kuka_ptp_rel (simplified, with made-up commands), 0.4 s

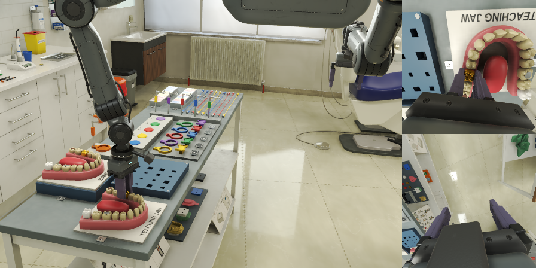R joints 32 -2 -3 69 2 -101 2, 605 -211 304, 0 0 -100, 0 -100 0, 94. L joints -42 64 -41 91 -4 -20 149, -6 458 49, 0 0 -100, -98 22 0, 24. Torso joints 786. Base. Camera -1032 -28 690, 91 22 -37, 24 -97 3

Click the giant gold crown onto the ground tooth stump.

R: PTP_REL {A1 0.01, A2 0.03, A3 0.01, A4 0.08, A5 -0.01, A6 -0.09, A7 -0.01}
L: PTP_REL {A1 1.02, A2 -1.37, A3 -0.16, A4 -1.82, A5 -0.55, A6 0.64, A7 -0.89}
L: GRIP(0.2)
